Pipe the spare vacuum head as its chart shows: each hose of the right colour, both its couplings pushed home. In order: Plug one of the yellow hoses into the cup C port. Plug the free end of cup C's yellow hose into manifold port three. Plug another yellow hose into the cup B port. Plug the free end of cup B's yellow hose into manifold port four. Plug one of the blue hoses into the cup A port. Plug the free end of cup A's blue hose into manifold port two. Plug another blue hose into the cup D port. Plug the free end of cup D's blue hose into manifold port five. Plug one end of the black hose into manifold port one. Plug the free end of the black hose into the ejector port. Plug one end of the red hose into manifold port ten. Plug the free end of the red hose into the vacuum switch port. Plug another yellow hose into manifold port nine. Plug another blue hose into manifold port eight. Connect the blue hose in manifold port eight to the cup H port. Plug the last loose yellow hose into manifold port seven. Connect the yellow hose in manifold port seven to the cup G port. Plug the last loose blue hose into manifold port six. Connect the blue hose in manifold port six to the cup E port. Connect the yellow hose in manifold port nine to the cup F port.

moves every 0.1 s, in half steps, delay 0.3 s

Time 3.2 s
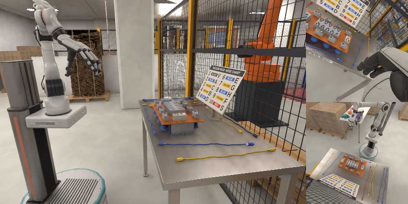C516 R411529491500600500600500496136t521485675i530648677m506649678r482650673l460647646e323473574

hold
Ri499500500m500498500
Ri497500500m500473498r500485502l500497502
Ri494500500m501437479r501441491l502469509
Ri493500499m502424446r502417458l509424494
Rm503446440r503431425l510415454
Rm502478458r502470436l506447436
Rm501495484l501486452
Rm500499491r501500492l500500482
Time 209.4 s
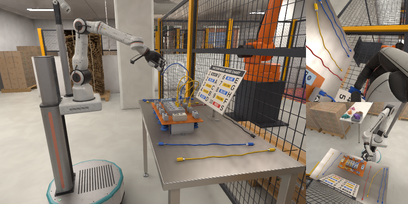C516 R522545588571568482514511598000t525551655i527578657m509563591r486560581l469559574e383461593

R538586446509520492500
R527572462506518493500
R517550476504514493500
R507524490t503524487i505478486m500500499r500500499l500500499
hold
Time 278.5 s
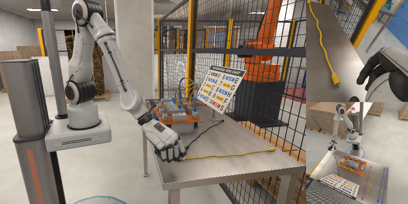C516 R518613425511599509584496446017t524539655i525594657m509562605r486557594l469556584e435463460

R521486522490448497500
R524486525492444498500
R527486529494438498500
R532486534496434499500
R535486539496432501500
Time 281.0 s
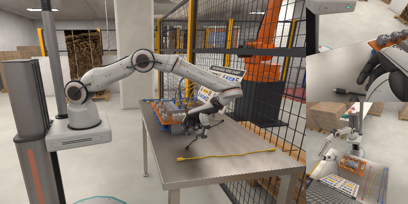C516 R550608463481596479427501568017t524539655i525594657m509562605r486557594l469556584e493514466

hold
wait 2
R496500501
hold
hold
R496498501500498500500
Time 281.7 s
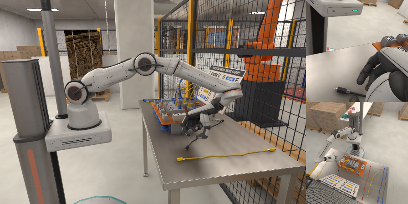C516 R550609463481595477424500565017t524539655i525594657m509562605r486557594l469556584e494515467

R488510499500490500500
R481522495500482500500
R476534491500480500500
R474540490500480500500
R478538490500486500500
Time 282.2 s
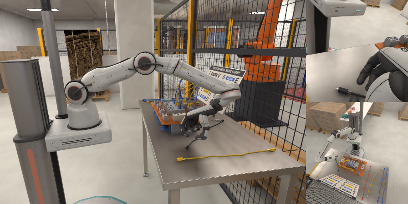C516 R548611462482595476420500560017t524539655i525594657m509562605r486557594l469556584e493514468

R484532491501492498500
R490526493
R493520494
hold
hold
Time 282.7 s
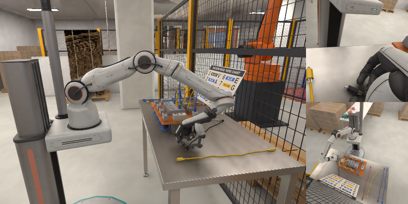C516 R544621460485596475414500550017t524539655i525594657m509562605r486557594l469556584e493513469

Rt500502500i500498500
Rt500505500i500496500
hold
Ri500496501
Ri500496501
Rt499501501i500496501
R498502499t499502500i500496500
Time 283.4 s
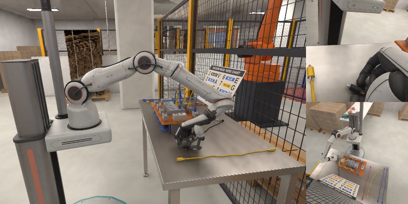C516 R544622459486596475414500550011t525544654i525590656m509562605r486557594l469556584e493514469

Rt500503500i501495500
Rt500504500
Ri500496501
Rt500503501i500496501
Rt500499500i500499500
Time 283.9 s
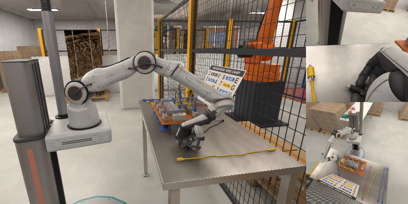C516 R544622459486596475414500550004t525547654i526583656m509562605r486557594l469556584e493514468

Rt500502498i500498498m500500497r500501497l501500498
Rm500499495r500500496l501501496
Rt500504499i500496499r500500496
Rm500500495r500500496l500500496
hold
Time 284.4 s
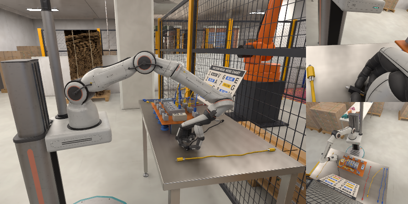C516 R544622459486596475414500550002t525548654i526581656m509562605r486557593l470556584e493514469

Rm500501496r499501497l500500497
hold
Rm500500499r499502498
R498496501m500500502r500501501l501500501
R498490501m500500503r500500502l501500502
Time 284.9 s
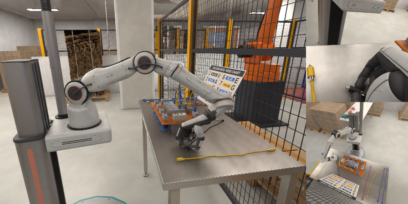C516 R544622459486596475414500550001t525549654i526580656m509562597r486557587l470557578e493514469

R498484499t500504499m500500503l501500503
R498480499i501496498
R498476499502502499500t500504499m499500500l501500500
R500466500507504496500i501495498m500500498r500500499l500500499
R507448498512506489500t500505498r500501498l500500498
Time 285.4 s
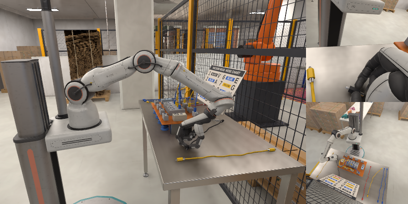C516 R544620459486596475414500551000t525550654i526580656m509562599r486558588l470557580e492512469

R515430500518508482500t500506498i501494498m500500498r500501497l500500498
R528410504522510475500t500507498i501493497m500500498
R538398506523512471500t500508497i501492496
R547394511523514469500t501509497
R553394513522514465500t501509496i502491495
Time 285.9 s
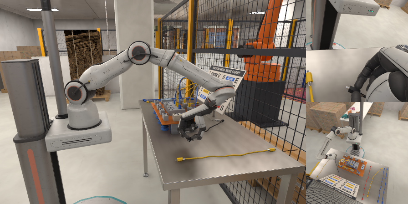C516 R548604460498599488417505556000t525551655i526579657m509562596r486559585l469557578e485500465

R554396513521512464500t501510496i502490495m500500501
R554398513519512464500t501510495
R553400513518512466500t501511495i502489494
R549408512515512469500i502488494
R547412511513512468500t501512494i502488493m500500499
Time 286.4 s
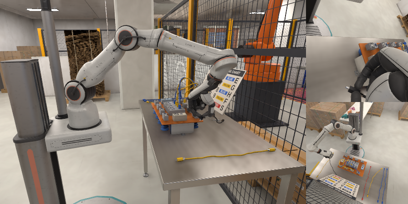C516 R565576465529595505429518568000t524551655i526579657m509562596r486559585l469557578e474486462

R542414512513512470500
R536414512512512472500t502513494i503487493l501501499
R534416512511512474500
R530418513511512476500t502514493i503486492m500501499r500501499
R523420513510512478500t501515492i502485491m500501498r500501498l500500498
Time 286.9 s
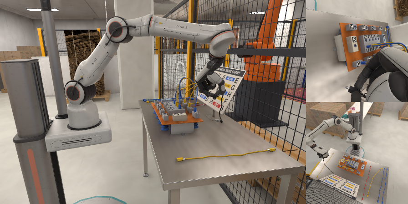C516 R579551468555583511444526578000t524551655i526579657m509562595r486559585l469557577e466479461

R512418516509514482500m500501498
R501418517508516486500t501516492m500500498r499501498l500501498
R491420518508518488500t501514493i500486492m500501497r499501497l500501498
R484422518507518491500t501511495i500489494m500501496l500501498
R474422520507520496500t502512494i501488493r500501497
